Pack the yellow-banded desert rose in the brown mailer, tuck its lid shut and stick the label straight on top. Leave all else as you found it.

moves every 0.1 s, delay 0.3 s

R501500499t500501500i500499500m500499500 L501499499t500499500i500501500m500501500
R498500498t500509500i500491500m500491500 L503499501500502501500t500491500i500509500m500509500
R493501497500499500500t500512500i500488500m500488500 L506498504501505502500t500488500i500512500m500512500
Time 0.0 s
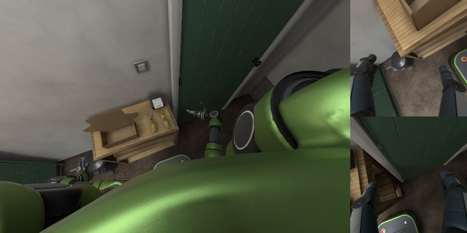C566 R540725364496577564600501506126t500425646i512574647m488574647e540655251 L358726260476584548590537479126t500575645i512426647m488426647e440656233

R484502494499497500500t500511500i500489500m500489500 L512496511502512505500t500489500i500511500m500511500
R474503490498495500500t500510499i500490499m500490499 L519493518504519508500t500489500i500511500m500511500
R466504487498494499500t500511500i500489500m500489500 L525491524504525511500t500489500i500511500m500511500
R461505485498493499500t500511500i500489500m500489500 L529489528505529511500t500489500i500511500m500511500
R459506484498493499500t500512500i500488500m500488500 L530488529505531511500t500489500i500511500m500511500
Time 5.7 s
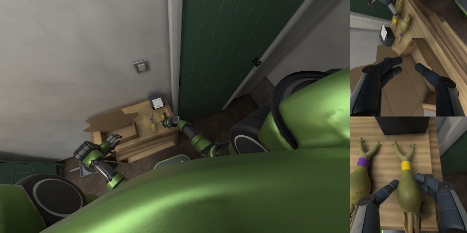C566 R475749352478584550591500541035t500473645i512522646m488528646e543656270 L401708301533568565469573439026t500522645i512479646m488479646e454654220

Ri500495499
Rt500507498i500494499m500493499
hold
R501497499
R501494498t500507498i500494498
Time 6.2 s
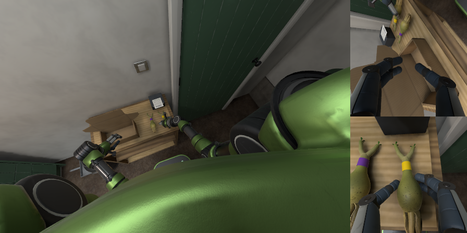C566 R475749352478584550591500541034t500474645i512521646m488528646e543656270 L401708301533568565469573439026t500522645i512479646m488479646e454654220

R502487496m500493498
R503479494t500508498
R504468492m500492498
R504458491
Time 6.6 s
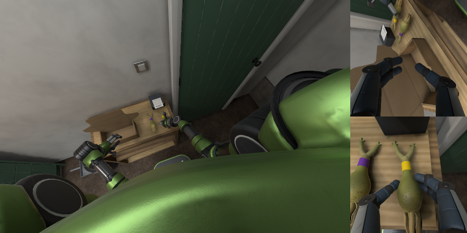C566 R476748352478584550591500541033t500474645i512521646m488528647e544656269 L402708301533568565469573439026t500522645i512479646m488479646e454654220

R503448491501498500500t500509498i500493498m500492498
R501442491502495499500
R497448490505489497500
R492462488508481495500
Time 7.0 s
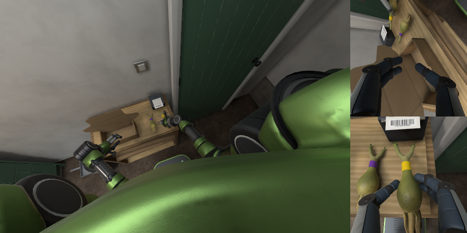C566 R476736349477584550591500542033t500474645i512520646m488527646e548656262 L402708301533568565469573439026t500522645i512479646m488479646e454654220

R488478486511475494500
R486488486513471493500
R485492486513470493500
R484493486513469493500
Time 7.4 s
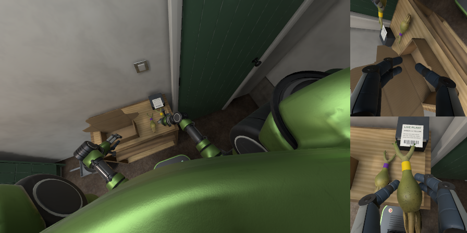C566 R474722346472581551582492556033t500474645i512520646m488527646e551655258 L401708301533568565469573439026t500522645i512479646m488479646e454654220

R484492487513469493500
R485492487513469494500
R485492487513470494500
R486493486513470494500
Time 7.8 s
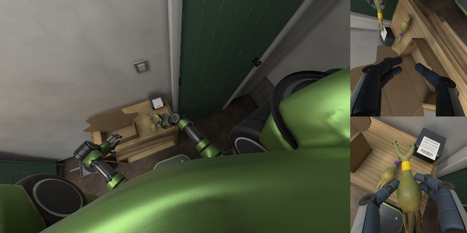C566 R469720342461576552557476578033t500474645i512520646m488527646e551656259 L401708301533568565469573439026t500522645i512479646m488479646e454654220

R486493486513470493500
R486493486513469493500
R485492487512470494500
R486492488512470494500
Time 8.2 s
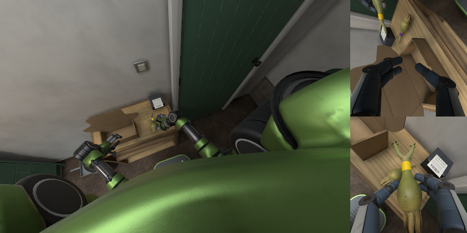C566 R464717338449572547526461588033t500474645i512520646m488527646e550656260 L401708301533568565469573439026t500522645i512479646m488479646e454654220

R488493489510474495500
R491495492508480496500
R494496494505487497500
hold
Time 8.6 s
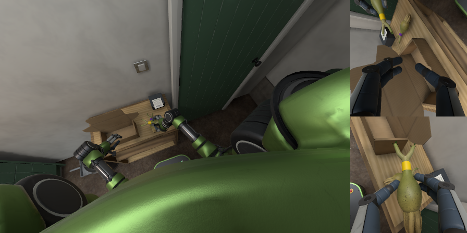C566 R459715334439570538494448585033t500474645i512520646m488527646e549656263 L402708301533568565469573439026t500522645i512479646m488479646e454654220

hold
hold
hold
B500503500
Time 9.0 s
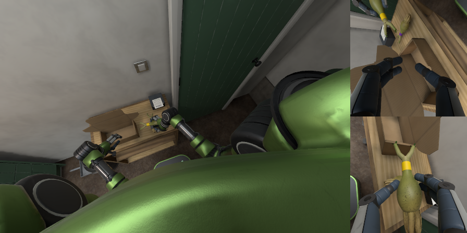C566 R457714332437570534483445581033t500474645i512520646m488527646e548656265 L402708301533568565469573439026t500522645i512479646m488479646e455654220

B500511500
B501522500
R498499498501500500500 B501534500
B502545500
B502554500
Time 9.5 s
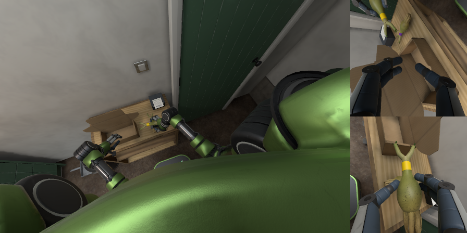C566 R456714332437570534483445581033t500474645i512520646m488527646e544656264 L401708301533568565469573439026t500522645i512479646m488479646e451654219

B502559500
B502562500
L502499499 B502562500
B502560499
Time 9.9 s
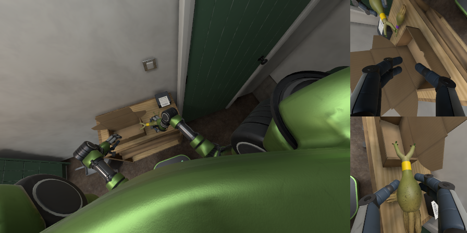C566 R456714332437569534483444581033t500474645i512520646m488527646e544656263 L401708301533568565469573439026t500522645i512479646m488479646e450654219

B501555499
B501549500
B501540500
B501529500
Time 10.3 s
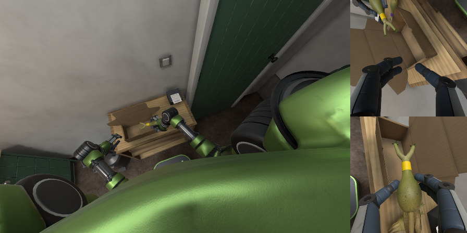C566 R457714332437570535483444581033t500474645i512520646m488527646e546656264 L402708302534568565469573439026t500522645i512479646m488479646e453654220

B501517500
hold
hold
hold
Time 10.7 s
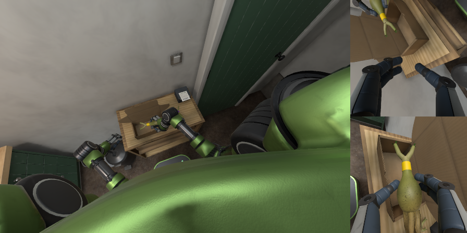C566 R458714333437570535483444581033t500474645i512520646m488527646e550656265 L403708302534568565469573440026t500522645i512479646m488479646e456654221

hold
hold
hold
hold
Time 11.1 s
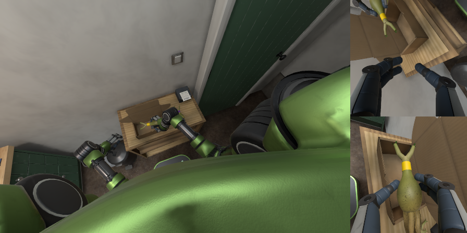C566 R457714332437569534483444581033t500474645i512520646m488527646e547656264 L401708301533568565469573439026t500522645i512479646m488479646e454654220

hold
hold
hold
R500503504
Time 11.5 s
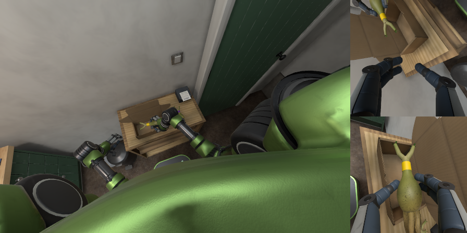C566 R457714332437569535483444581033t500474645i512520646m488527646e548656265 L402708301533568565469573439026t500522645i512479646m488479646e455654220

R498509508
R493519516498499499500
R489529521495498499500
R484537522490497498500
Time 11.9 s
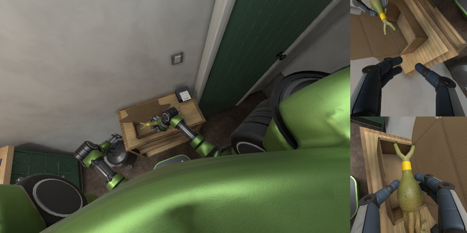C566 R457715333437569534483444581033t500474645i512520646m488527646e547656265 L401708301533568565469573439026t500522645i512479646m488479646e454654220

R482541520487497497500
R484542515487496496500
R487541511489497497500
R492540506492497497500
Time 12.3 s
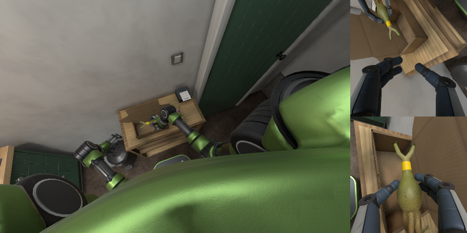C566 R453725339437572528480450584033t500474645i512520646m488527646e538656276 L402708301533568565469573439026t500522645i512479646m488479646e455654220

R495538503494498498500
R498533501
R500526500497499499500
R501517499
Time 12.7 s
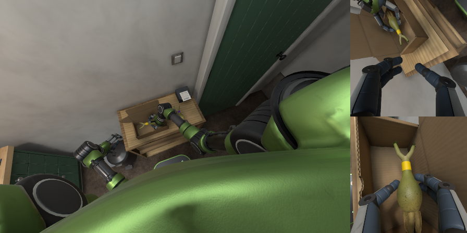C566 R449739342439577517476461589033t500474645i512520646m488527646e527652289 L402708301533568565469573439026t500522645i512479646m488479646e455654220

R501511499t500507499i500495499m500494499
Rt500502500i500498500m500498500
Rt500499500i500501500m500501500
Rt500498500i500502500m500502500
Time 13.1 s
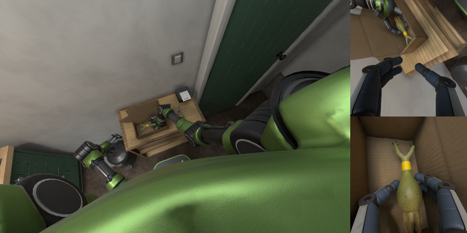C566 R448747343439578513474464590033t500474645i512520646m488527646e523650295 L402708301533568565469573439026t500522645i512479646m488479646e455654220

Ri500502500
Rm500501500
hold
Rm500499500
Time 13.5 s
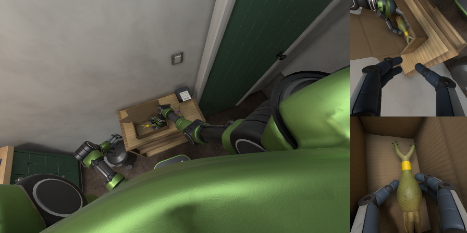C566 R448748343439578513474464590036t500472645i512522647m488529647e522649296 L402708301533568565469573439026t500522645i512479646m488479646e455654220

Rm500498500
hold
hold
hold
R499498499 L501498501501503501500
